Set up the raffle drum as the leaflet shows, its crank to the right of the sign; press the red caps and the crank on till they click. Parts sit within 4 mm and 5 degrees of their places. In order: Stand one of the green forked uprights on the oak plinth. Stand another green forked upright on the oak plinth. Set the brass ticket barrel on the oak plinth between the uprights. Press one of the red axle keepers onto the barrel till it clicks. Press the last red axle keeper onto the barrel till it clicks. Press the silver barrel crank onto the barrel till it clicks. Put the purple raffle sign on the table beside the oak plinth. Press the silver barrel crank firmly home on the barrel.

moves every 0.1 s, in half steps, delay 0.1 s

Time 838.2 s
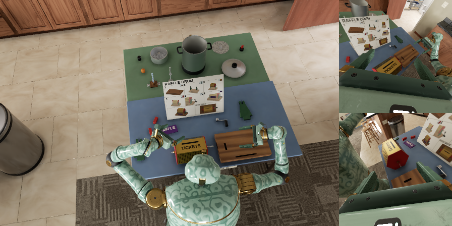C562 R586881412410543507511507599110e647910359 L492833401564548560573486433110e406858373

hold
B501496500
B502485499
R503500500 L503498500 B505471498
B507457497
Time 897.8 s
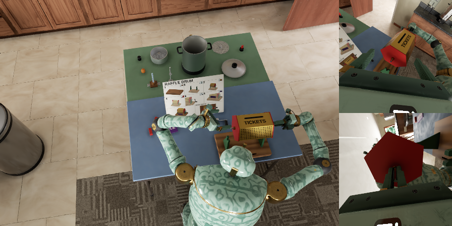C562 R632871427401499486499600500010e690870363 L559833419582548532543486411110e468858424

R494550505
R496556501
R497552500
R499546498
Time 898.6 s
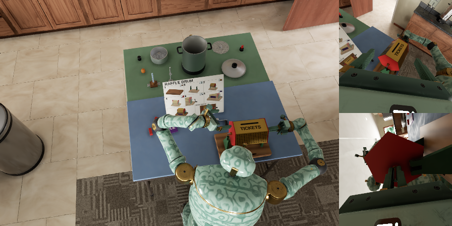C562 R631891428401499486499600500010e689878365 L559833419582548532543486411110e468858424

hold
hold
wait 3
R498490497
Re500490500
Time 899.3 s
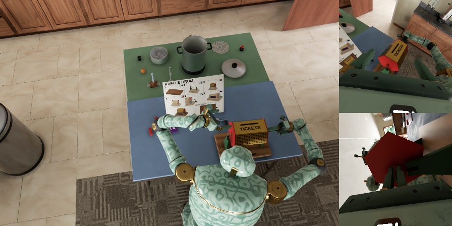C562 R631892428401499486499600500010e689879365 L559833419582548532543486411110e468858424

hold
hold
hold
R500494497502494503500
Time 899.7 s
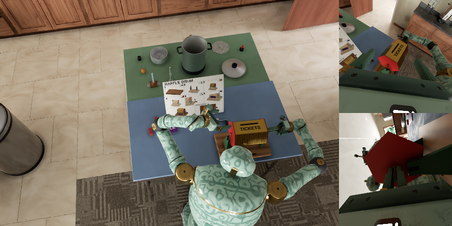C562 R631892428401499486499600500010e689877365 L559833419582548532543486411110e468858424

R501494494506490501500
R499494496507492500500
hold
R498498497502498503500
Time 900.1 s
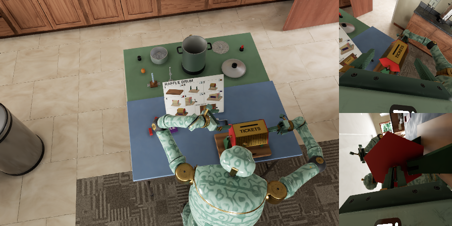C562 R631892428402504481504600504010e687876367 L559833419582548532543486411110e468858424

R498500497501498502500
R498500497500500500500
R499498498500502500500
R498498497500500500500
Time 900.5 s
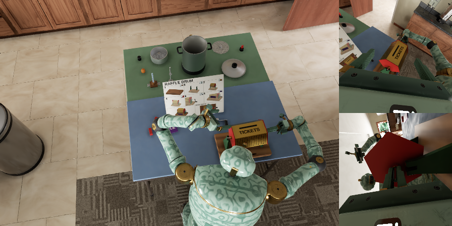C562 R631893428402509481508600505010e688875367 L559833419582548532543486411110e468858424

R496498498500500500500
R496498498500500500500
R498496497502500499500
R498496497502500499500
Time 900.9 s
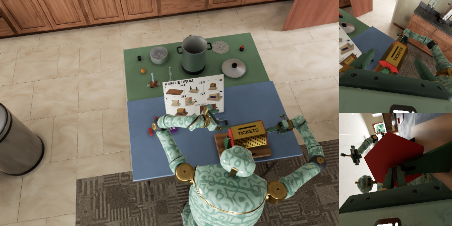C562 R631894428403514481513599506010e688874367 L559833419582548532543486411110e468858424

R496494498500500500500
hold
hold
R500496497500500503500
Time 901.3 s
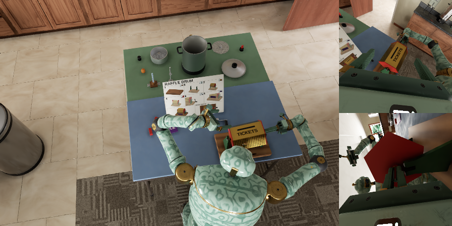C562 R630894428403517481516598507010e688873367 L559833419582548532543486411110e468858424

hold
hold
R499498498500500497510
R499498498500500497504
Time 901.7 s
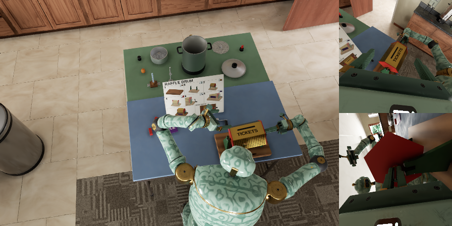C562 R630894427404519481518598507018e688873367 L559833419582548532543486411110e468858424

hold
hold
hold
R507496500
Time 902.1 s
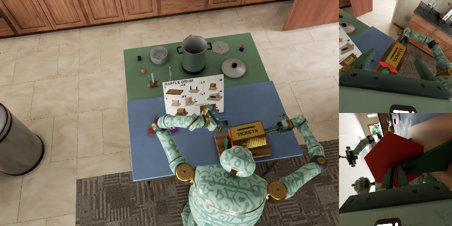C562 R630894427404519481518598507014e688873367 L559833419582548532543486411110e468858424

R516494501
R520492503
R520492503
hold
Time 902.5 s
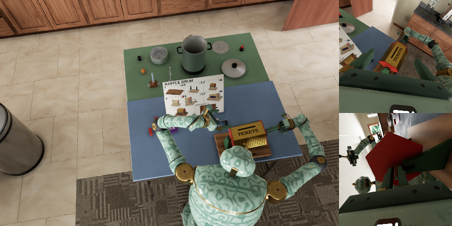C562 R634893428404519481518598507014e688872367 L558833419582548532543486411110e468858424

hold
R502498499
R502498499500500500486
hold
hold
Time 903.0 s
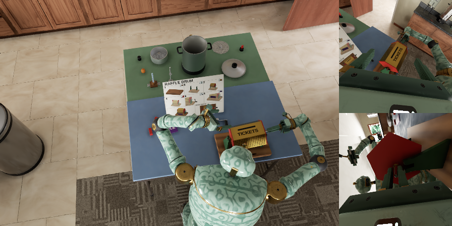C562 R634893428404519481518598507009e688872367 L559833419582548532543486411110e468858424

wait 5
R502500499
hold
hold
hold
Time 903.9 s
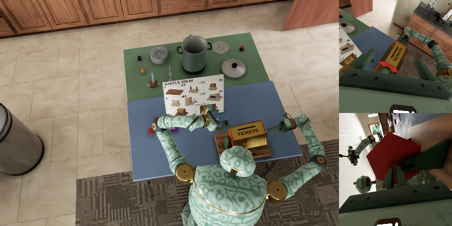C562 R635893428404518481517598507010e688873367 L559833419582548532543486411110e468858424

R500498497500498500500
R500500497500498503500
R503510498500498507500
R503520498500498513500
R503522498498498514500
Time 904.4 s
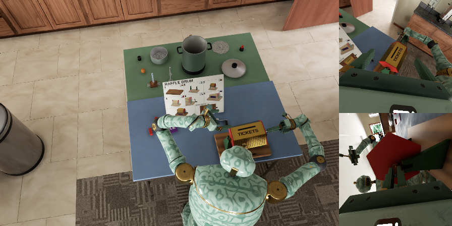C562 R635896428403514480512599507010e687875368 L559833419582548532543486411110e468858424

R502516499498498511500
R500514497499498508500
R499514498499498508500
R500522497498500511500
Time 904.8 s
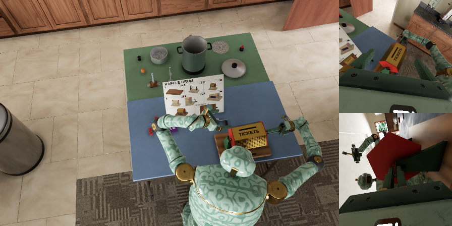C562 R635899428402507480506600506010e686878370 L558833418582548532543486411110e468858424

R502528499497500510500
R502534499498500507500
R500540497497500502500
R499544498497500500500
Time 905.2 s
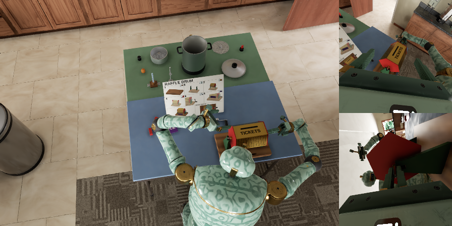C562 R636899428402497480496600505010e684882371 L558833418582548532543487411110e468858424

R502546499
R502546499500498490500
hold
hold
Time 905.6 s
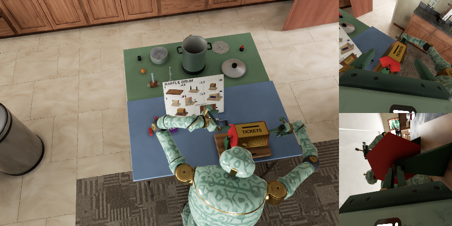C562 R635900428403490479489599505010e683884372 L558833418582548532543487411110e468858424

hold
R500530497
R500514497501502484500
R502500499501502484500
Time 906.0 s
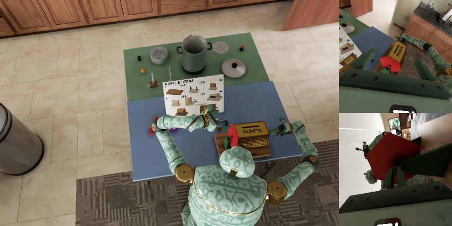C562 R635899428402493480492600505010e684883370 L558833418582548532543486411110e468858424

R502490499502500486500
R499486498502500489500
R498484497500500493500
R498486497501500494500
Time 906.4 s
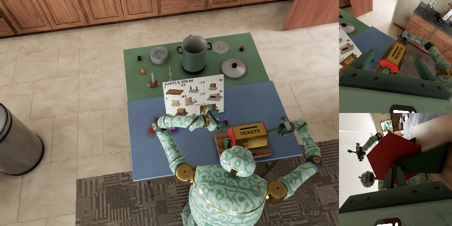C562 R635898428402506480505600506010e686879369 L559833419582548532543486411110e468858424

R496488498502500496500
R496492498501500494500
R499494498501500494500
R499496498501500494500
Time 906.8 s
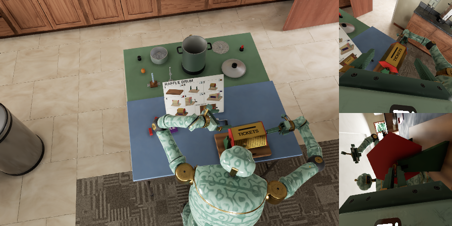C562 R635897428403513480511599508010e687876368 L559833419582548532543486411110e468858424

R496498498501500494500
R498500497501500494500
R499500498
hold
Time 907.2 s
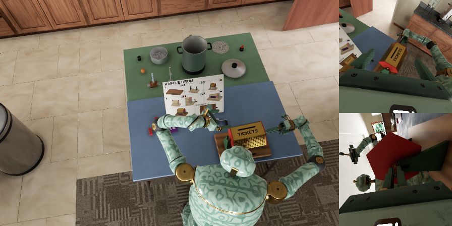C562 R635896428403514480513599508010e687876368 L559833419582548532543486411110e468858424

hold
hold
hold
R499502498
hold
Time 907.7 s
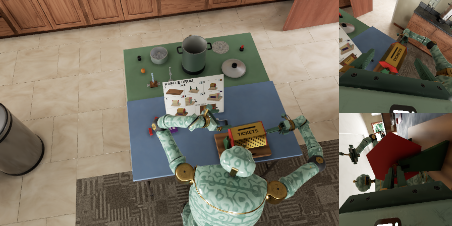C562 R634896428403514480513599508010e687876368 L559833419582548532543486411110e468858424

hold
hold
R499504498502498499500
R497508500504498502500
R497512500502498503500
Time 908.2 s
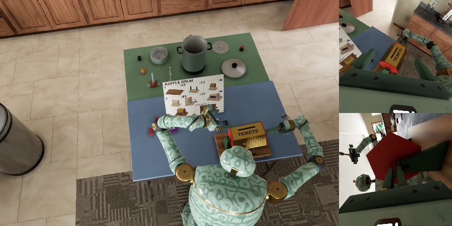C562 R634897428403513480511599509010e687877368 L559833419582548532543486411110e468858424

R498512497501500504500
R498518497499500506500
R500518497500500507500
R500512500
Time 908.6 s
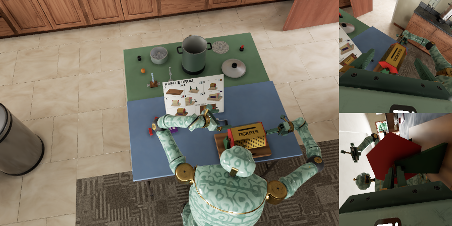C562 R634901428402506480505599509010e686880369 L559833419582548532543486411110e468858424

hold
hold
hold
R499508498500500503500
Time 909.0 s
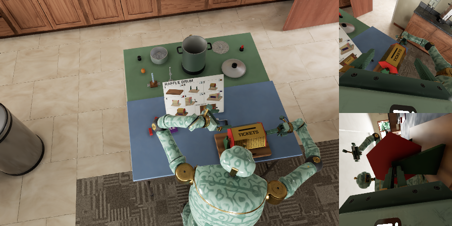C562 R634901428402506480504600509010e686881369 L559833419582548532543486411110e468858424

R500518497499500506500
R502518499498500507500
R500514500498500504500
hold
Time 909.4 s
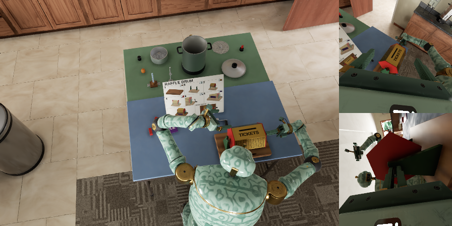C562 R635905428402500480499600508010e684884370 L559833419582548532543486411110e468858424

R499502498502500499500
hold
hold
R499502498499500498518
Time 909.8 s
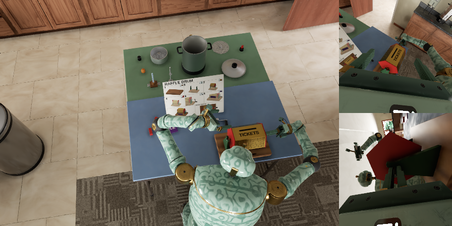C562 R635905428402500480498600508015e684884370 L559833419582548532543486411110e468858424

hold
hold
hold
R503500500
R520500503
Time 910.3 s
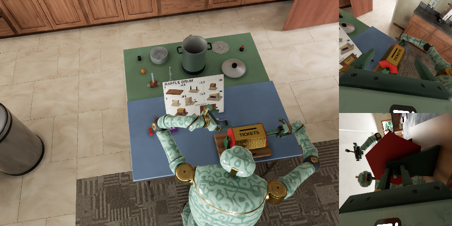C562 R635905428402500480499600508028e684884370 L558833419582548532543486411110e468858424

R540496508
R557486510
R556476516504500499500
R524470532519498489500
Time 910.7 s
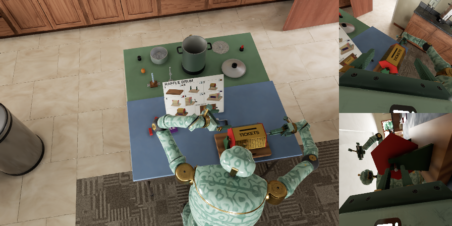C562 R646903432402502480500599510028e682883374 L559833419582548532543486411110e468858424

R485468551535498477500
R460474560546498471500
R450482564547498470500e475458533
R447488566547498470500e472458533
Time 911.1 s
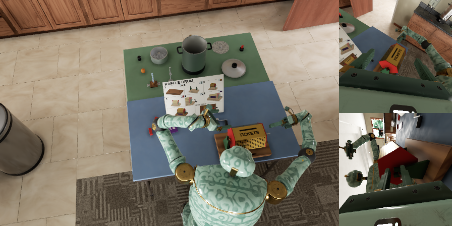C562 R639898443405525482517591538028e676876382 L558833419582548532543486411110e468858424

R447486566549498469500
R447484566549500469500
R447484566549500469500
R447484569549500469500
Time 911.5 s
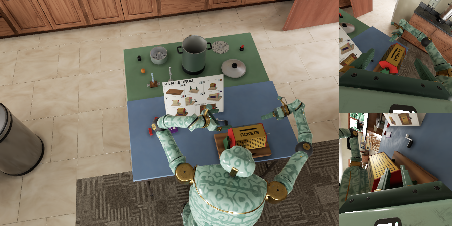C562 R628895457413549494534567566028e671868388 L559833418582548532543486411110e468858424

R448484568547500470500
R452484566546500471500
R455484560543500474500
R460484554539500476500
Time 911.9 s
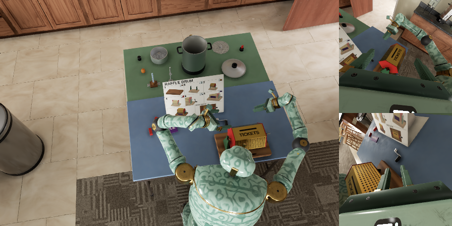C562 R616892472427566515544530584028e665863392 L558833419582548532543486411110e468858424

R464486546535500479500
R470488540530500483500
R473490535525500484500
R479490528520500487500
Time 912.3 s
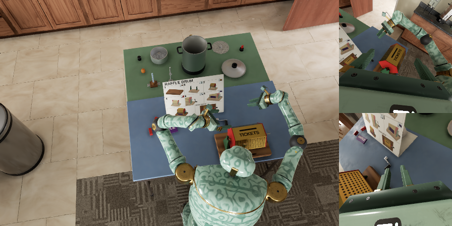C562 R611890479434570528546508588028e661860394 L559833419582548532543486411110e468858424

R484490522516500491500
R491494512509500496500
hold
hold
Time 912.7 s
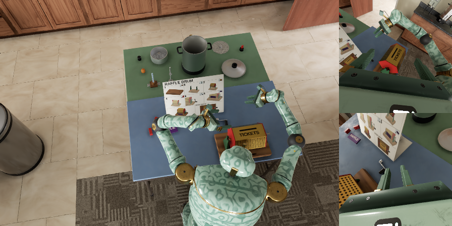C562 R609889483437571533546500589028e659859395 L558833419582548532543486411110e468858424

R502498499500500500500
R499498498
hold
B499502507
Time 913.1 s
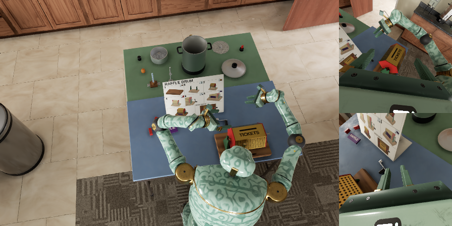C562 R608889483437571533546500589028e659859395 L558833419582548532543486411110e468858424

B497507518
B494512531
R494498499 B491517543
B489520554
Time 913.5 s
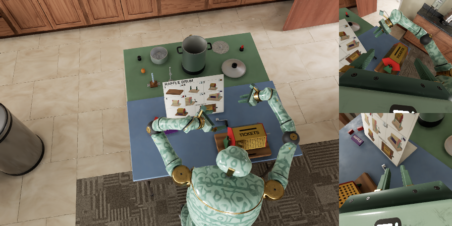C562 R584889486434571526537500593028e647859402 L541833417578548541552486416110e454858415

B487524563
B486526570
B485528575
B484529577
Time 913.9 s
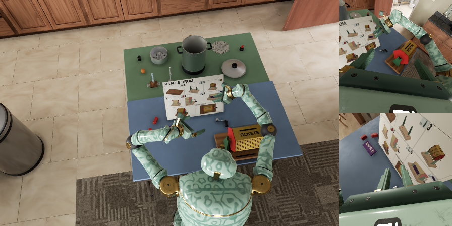C562 R542889485431571514519500598028e615859415 L512833410569548554567486427110e423858389

B484529578
B484528576
B485527572
B486525566
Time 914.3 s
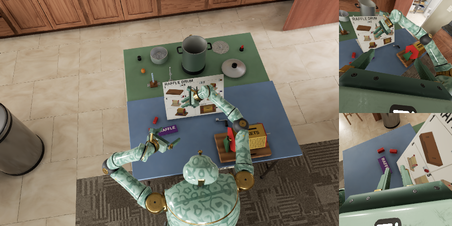C562 R490889473429571498497500600028e577859421 L478833393555548568581486443110e396858353

B488522558
B491518547
B493514536
B496509523
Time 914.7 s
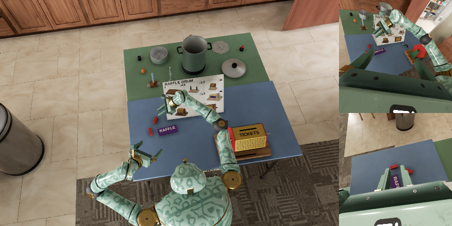C562 R456889459431571487482500598028e552859421 L457833377544548576589486457110e383858327

B498504510
hold
hold
hold
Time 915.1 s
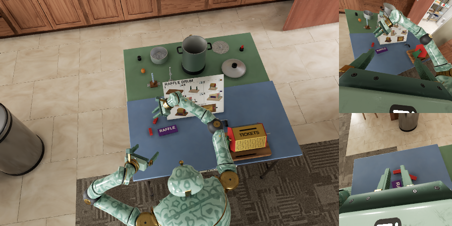C562 R455889458431571487481500598028e549859421 L456833377544548576589486457110e382858324

hold
hold
hold
R498522497500500500540
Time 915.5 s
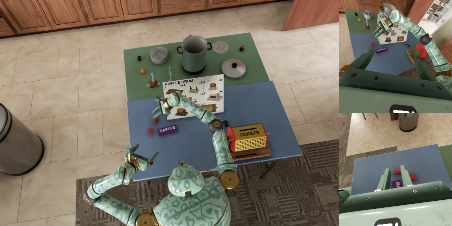C562 R455889458431571487481500598028e549859421 L456833376544548576589486457110e382858324

R495546494500498500540
R492568493500498500540
R491580492500498500518
R490588490
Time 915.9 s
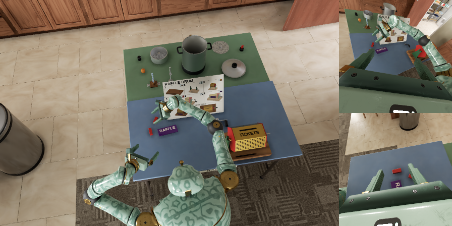C562 R453905456431571485480500598075e549866421 L456833376544548576589486457110e382858324

R490592490500498500500
R490586490
R491578492
R488564491501498502500
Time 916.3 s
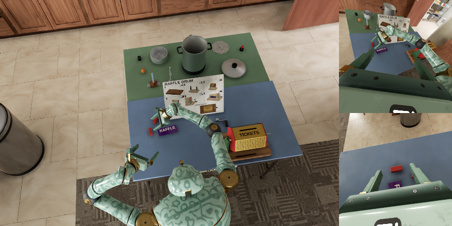C562 R451923455431571485479500598075e548877421 L456833376544548576589486457110e382858324

R485552493
R484540495
R484530495
R489516496
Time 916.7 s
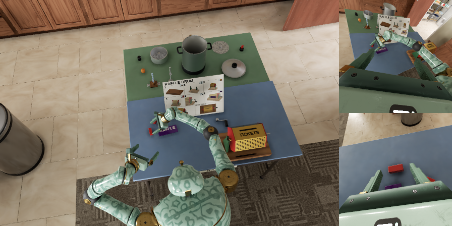C562 R447931454431570484478500598075e543882419 L456833376544548576589486457110e382858324

hold
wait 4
R500498500
hold
hold
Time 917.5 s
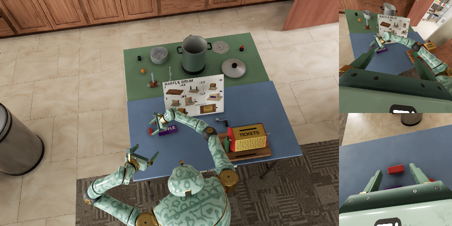C562 R447931454431570485478500598075e543883419 L456833376544548576589486457110e382858324

hold
R496512495
R490526493
R487530492
